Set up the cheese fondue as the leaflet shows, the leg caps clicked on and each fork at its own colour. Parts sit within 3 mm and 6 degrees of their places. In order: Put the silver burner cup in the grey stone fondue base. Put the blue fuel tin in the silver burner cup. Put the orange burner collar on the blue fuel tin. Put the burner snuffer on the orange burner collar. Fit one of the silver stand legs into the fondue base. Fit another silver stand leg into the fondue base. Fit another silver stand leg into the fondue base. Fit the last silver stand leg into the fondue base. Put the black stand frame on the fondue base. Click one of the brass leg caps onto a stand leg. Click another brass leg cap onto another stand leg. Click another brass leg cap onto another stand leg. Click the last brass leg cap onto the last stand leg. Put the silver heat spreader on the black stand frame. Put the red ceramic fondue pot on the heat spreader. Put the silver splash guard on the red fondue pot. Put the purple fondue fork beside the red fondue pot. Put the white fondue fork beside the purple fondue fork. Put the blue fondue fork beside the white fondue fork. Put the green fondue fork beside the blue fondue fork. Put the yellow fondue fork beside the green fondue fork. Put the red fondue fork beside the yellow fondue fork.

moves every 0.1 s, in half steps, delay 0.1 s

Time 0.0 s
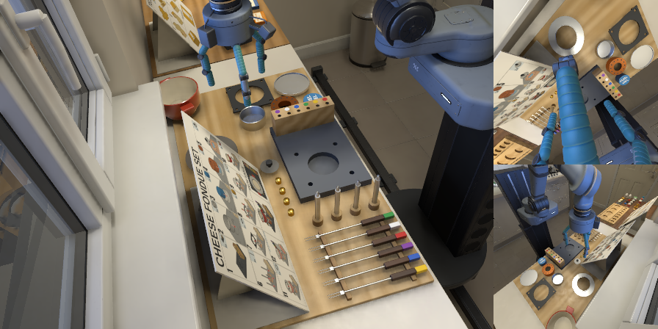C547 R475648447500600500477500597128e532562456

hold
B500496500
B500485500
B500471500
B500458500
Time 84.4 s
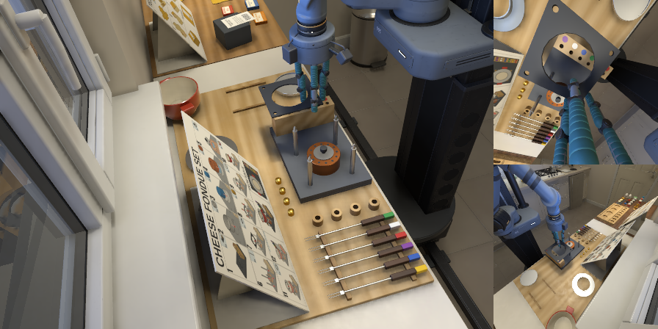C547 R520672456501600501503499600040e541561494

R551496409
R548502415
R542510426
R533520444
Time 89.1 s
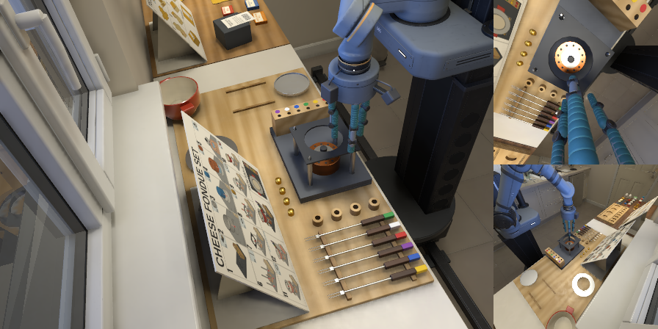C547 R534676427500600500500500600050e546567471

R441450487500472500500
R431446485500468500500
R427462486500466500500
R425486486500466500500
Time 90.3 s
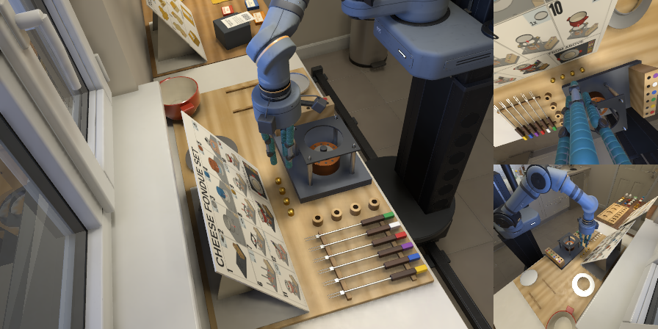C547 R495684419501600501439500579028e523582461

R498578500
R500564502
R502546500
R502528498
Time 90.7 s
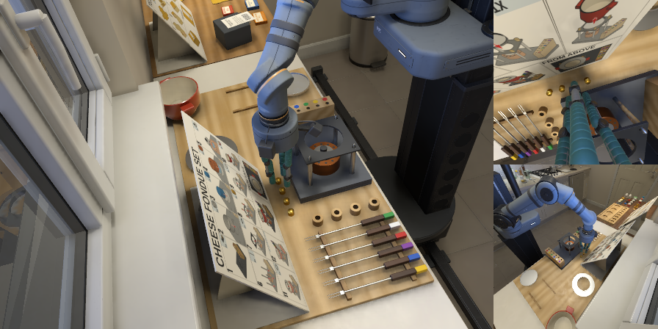C547 R493701419500600501437500578028e520592457

R500512500
R500504500
hold
hold
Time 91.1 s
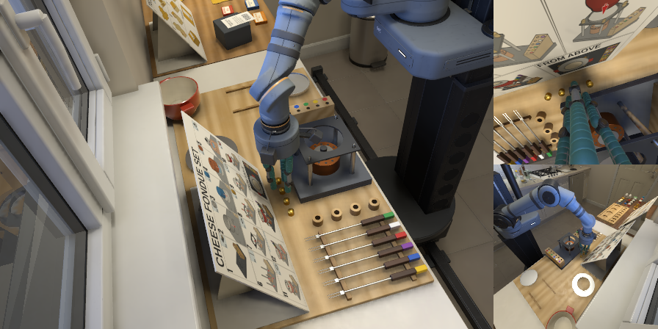C547 R493704419500600500437500578028e519595457

hold
hold
R500500502500508500500
R500502500500516500500
R500502500500524500500
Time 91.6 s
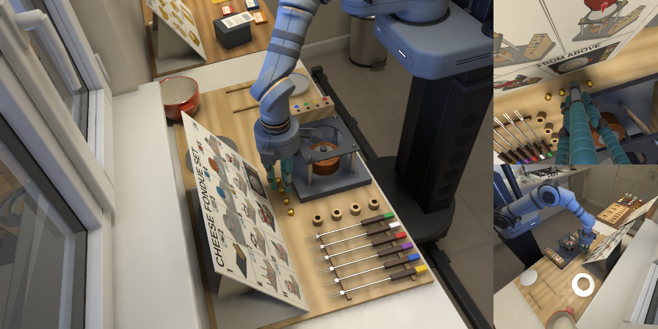C547 R493704419500600500439500579028e520595457

R500502500500532500500
R500502500500536500500
R500504500500538500500
R498504500500538500500
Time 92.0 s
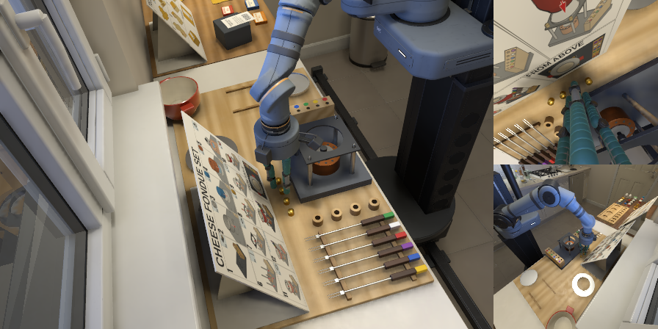C547 R493705419500600500459500591028e519595456

R498502500500536500500
R500502498500536500500
R500502498500536500500
R500502500500536500500
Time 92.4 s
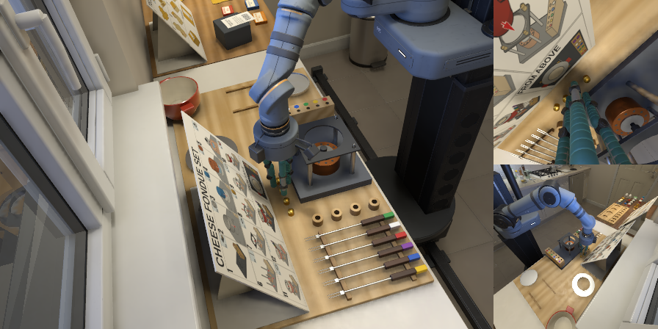C547 R493706419500600500486500599028e519595456

R500504500500534500500
R500510500500530500500
R500516500500526502500
R500522500500516502500
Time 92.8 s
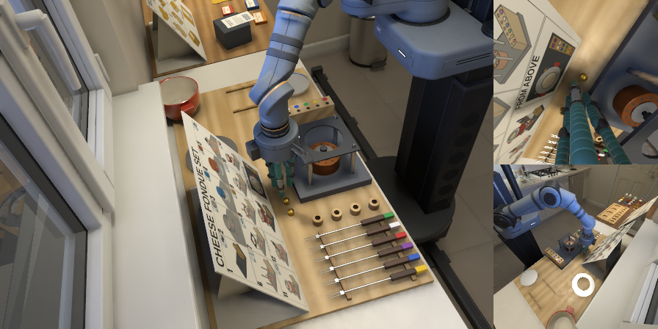C547 R493707419500600500512500599028e519596456

R500522500
R500514500
hold
hold
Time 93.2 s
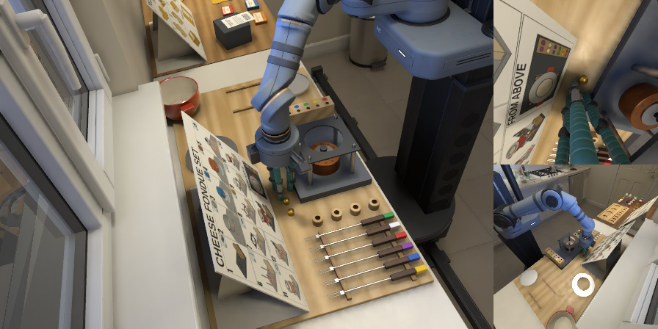C547 R493711419500600500519500598028e518599455

hold
R500500500500500500472
hold
hold
hold
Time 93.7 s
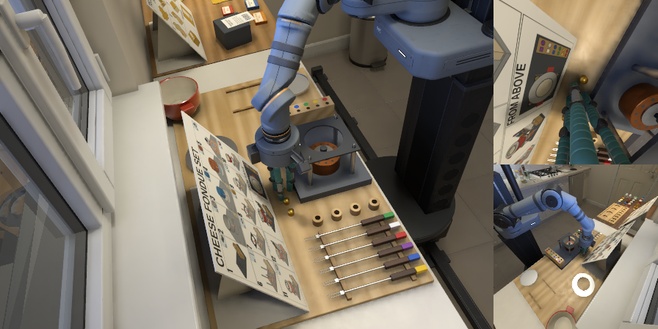C547 R493711419500600500519500598023e518598455

hold
hold
hold
hold
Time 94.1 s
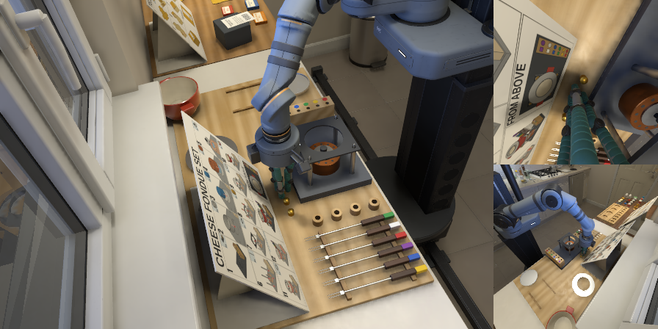C547 R493711419500600500519500598015e518598455

hold
hold
R500490500
R500478500
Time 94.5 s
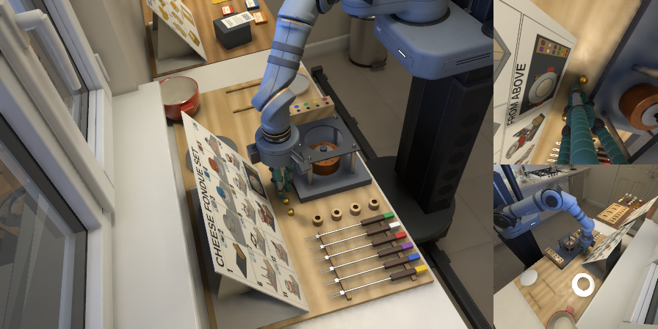C547 R493711419500600500519500598014e518598455

R500458500
R500440500
R500422500500500498500
R502412500
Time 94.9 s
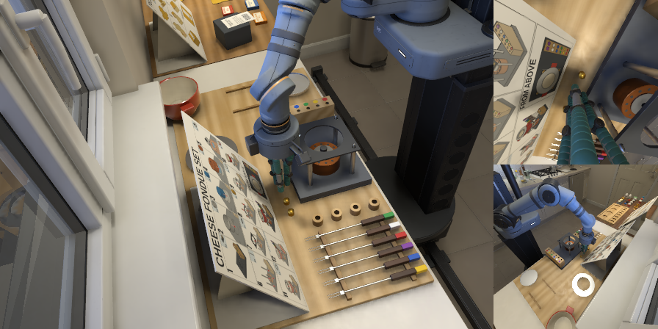C547 R493702419499600500519500598014e520593457

R510412501
R522416503502502500500
R540426506502506500500
R561438509502508500500
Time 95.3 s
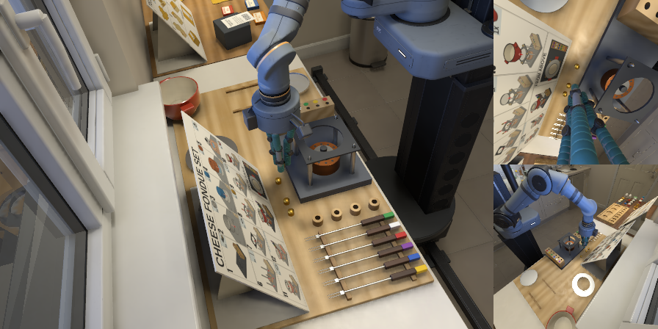C547 R495683419500600499520501598014e524581462

R577450514502508500500
R589460515502510498500
R599472515502512498500e552472529
R599486515502512498500e549476526
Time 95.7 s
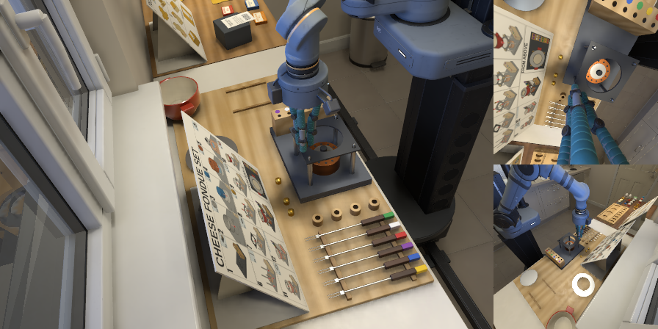C547 R511671422499600499526501596014e535570468

R595502517500510498500
R587514514500510498500
R567524511502508498500
R546530508502504498500
